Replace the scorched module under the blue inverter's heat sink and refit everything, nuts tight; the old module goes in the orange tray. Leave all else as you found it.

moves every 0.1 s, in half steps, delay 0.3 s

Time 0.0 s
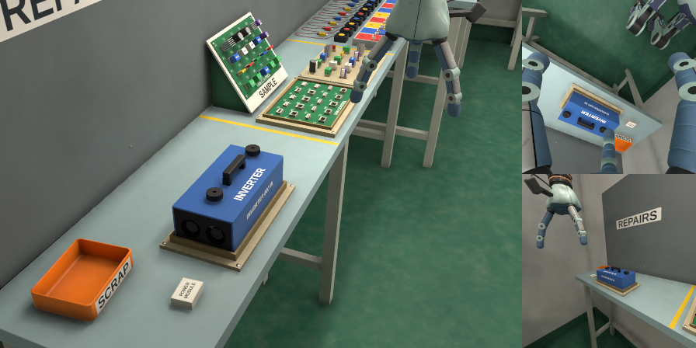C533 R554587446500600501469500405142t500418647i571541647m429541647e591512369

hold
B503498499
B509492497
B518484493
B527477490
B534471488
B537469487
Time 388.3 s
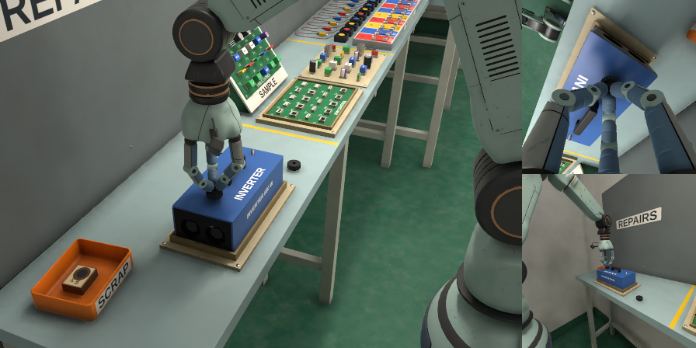C533 R479623437500600500403500525004t500490647i509505647m491505646e551518416

R500500500499380499500
R500500500500382500500
R500502500500382500500
R500500500500382500500
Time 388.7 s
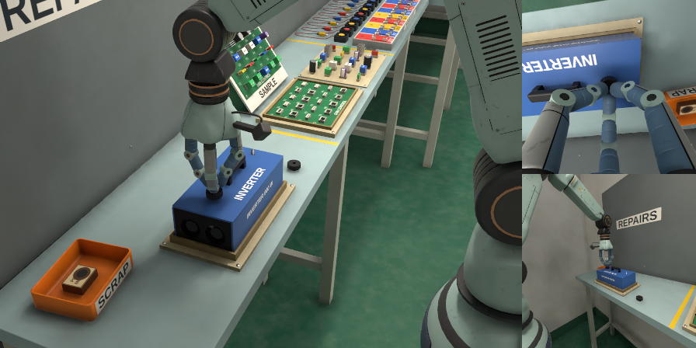C533 R479623437500600500420500440004t500490647i509505647m491505646e551518416

R500500500500382500500
R500500500500382500500
R500500500500382500500
R500502500500386500500
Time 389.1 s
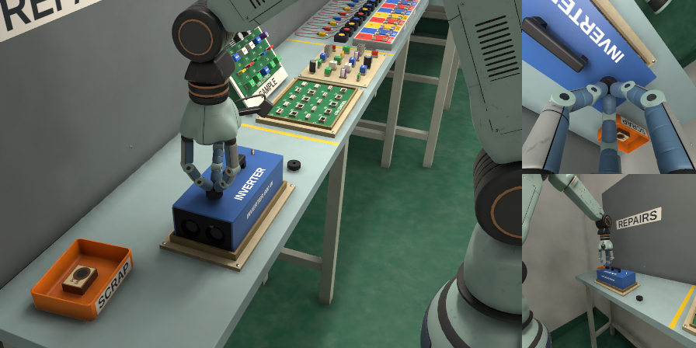C533 R479623437500600500495500400004t500490647i509505647m491505646e551518416

R500508500500402500500
R500514500499430499500
R500518500500486500500
R501520499500544500500
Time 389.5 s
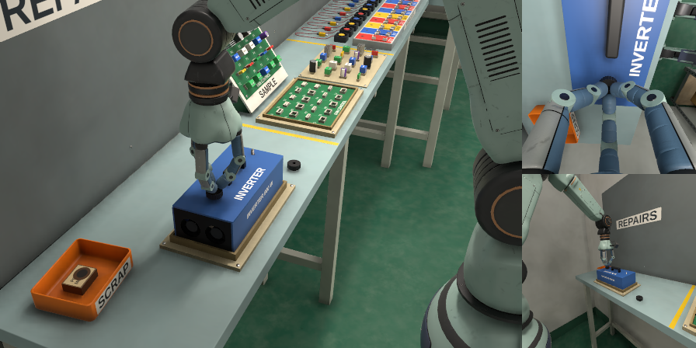C533 R479624437500600500573500431004t500490647i509505647m491505646e551518416

R501522499499586499500
R500522500499610499500m500499501
R501522499499618499500i501499501
R501522499499620499500
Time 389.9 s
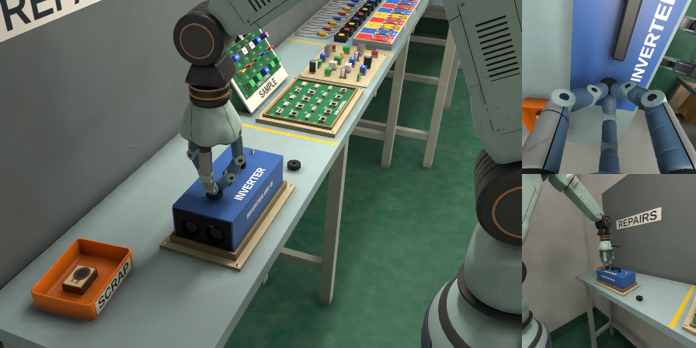C533 R479625437499600501570501429004t500490646i508506646m492505646e551518417

R500522500500622497500m499499501
R500522500500622497500
R500522500499620499500t500499501m498499501
R501522501499620499500i500499501
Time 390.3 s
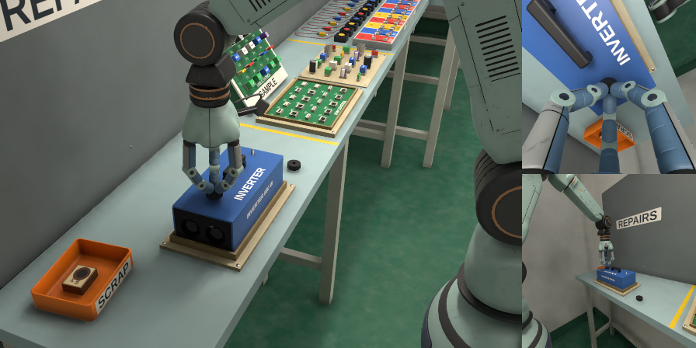C533 R479625437499600500491500400004t500490646i509505646m492505646e551518417

R501522501500620497500
R500522500500620497500
R501522501501622499500m497499501
R503522500500622500500
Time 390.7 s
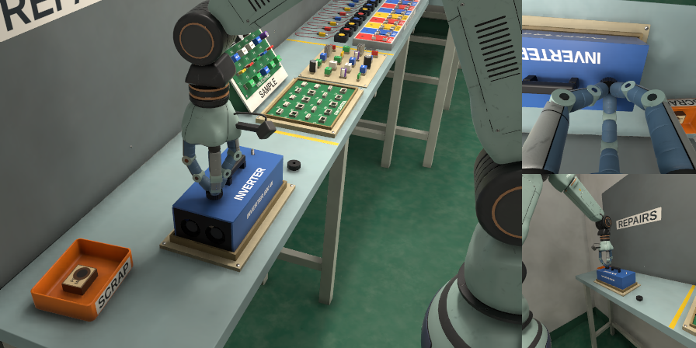C533 R479625437499600500417499443003t500490646i509505646m492505646e551518417

R503522500500620500500
R501522501499622499500
R501522501500622497500
R503522500500620497500t500498502m497499502
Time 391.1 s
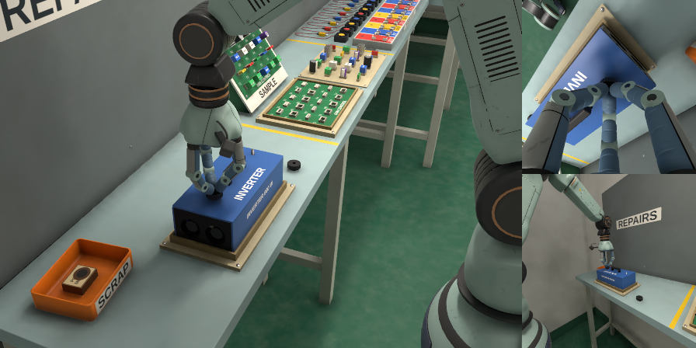C533 R478625437499600500404499529003t500490646i508505646m492505646e551518417

R503522500501620499500
R503522500501622499500
R503522500500622497500i501499501m496499501
R503522500499622499500
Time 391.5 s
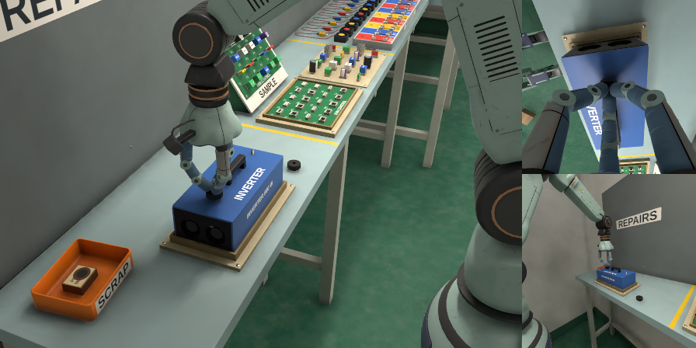C533 R478625437499600500462500592003t500491646i508505646m492505646e550519417

R501522499501620499500
R501522499500620497500
R501522499500622497500t500497501
R501522499500618497500
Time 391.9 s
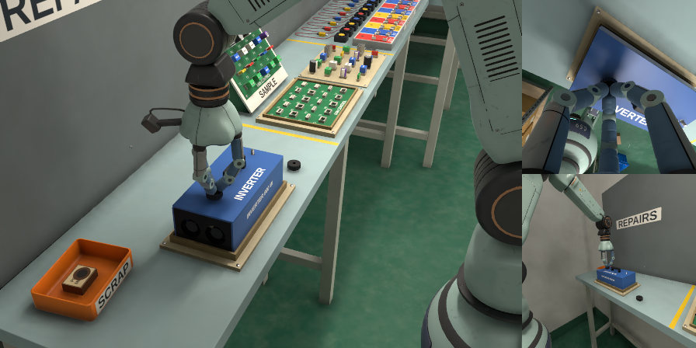C533 R478625437499600500548501588003t500491647i508505647m492504646e551518417

R501522499500600497500
R501522499500578497500m497500502
R501522499499546499500m497501502
Rt500497502
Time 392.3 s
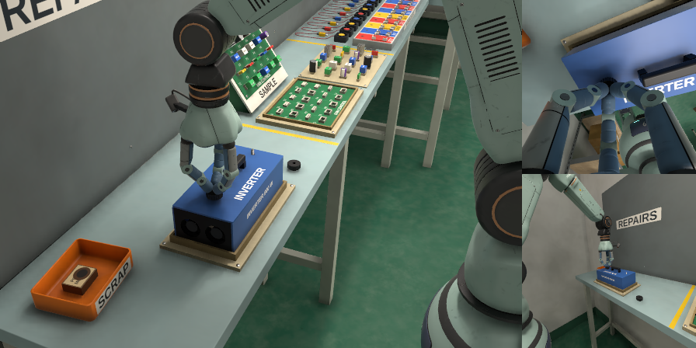C533 R479625438499600500598501521004t500490646i508505646m491504646e551519417

hold
hold
R500508500t500492502i505502502m492504502
R500496500500496497500i506502502m492505502
